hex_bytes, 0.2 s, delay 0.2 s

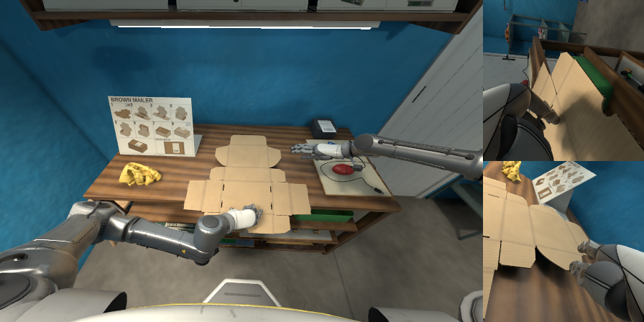R 319 557 482, -18 98 11, -82 -21 53, 40, tips 30 104 101, 29 155 104, 5 166 110, -19 157 105. L 20 635 297, 4 70 71, -100 5 1, 74, tips 9 10 133, 16 -112 134, 7 -47 80, -11 -43 71. Base. Head 3 47. Camera 1459, 0 74 67, 100 0 0

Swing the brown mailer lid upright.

8008008008008008009F28008008008008008008008008008008008008087FF8088008008004C6800800800800800800800800800800800800800800800800800
